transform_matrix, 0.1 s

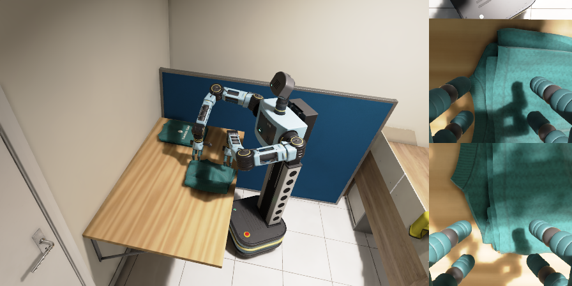R 469 -199 81, 0 0 -100, 50 87 0, 51, tips 18 -34 131, 19 34 131, -19 33 131, -19 -34 131. L 285 -94 80, 0 0 -100, 50 87 0, 53, tips 19 34 131, 19 -35 131, -19 -34 131, -19 34 131. Base. Camera 882 1059 1259, -30 -72 -62, -94 33 8
right matrix: -0.867 0.498 -0.005 0.469 0.498 0.867 -0.003 -0.199 0.003 -0.005 -1.000 0.081; gripper: 0.051; thumb: 0.018 -0.034 0.131; index: 0.019 0.034 0.131; middle: -0.019 0.033 0.131; ring: -0.019 -0.034 0.131
left matrix: -0.867 0.498 -0.001 0.285 0.498 0.867 0.003 -0.094 0.002 0.002 -1.000 0.080; gripper: 0.053; thumb: 0.019 0.034 0.131; index: 0.019 -0.035 0.131; middle: -0.019 -0.034 0.131; ring: -0.019 0.034 0.131
base: 0.000 0.000 0.000

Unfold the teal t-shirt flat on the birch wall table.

right matrix: -0.867 0.498 -0.004 0.464 0.498 0.867 -0.003 -0.200 0.002 -0.004 -1.000 0.066; gripper: 0.052; middle: -0.019 0.034 0.131
left matrix: -0.867 0.499 0.000 0.282 0.499 0.867 0.000 -0.098 0.000 0.000 -1.000 0.064; gripper: 0.052; middle: -0.019 -0.035 0.131; ring: -0.019 0.035 0.131
